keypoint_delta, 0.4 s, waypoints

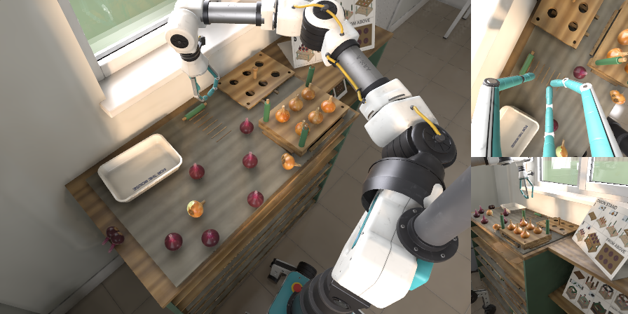R -111 778 783, 12 98 19, 70 5 -71, 27, tips 0 -43 200, 8 4 200, -8 4 200. Base. Camera 969, -1 83 56, 100 1 0

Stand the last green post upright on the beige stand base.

R425628511524484537531487531t500499500i501501500m501500500 B500500500
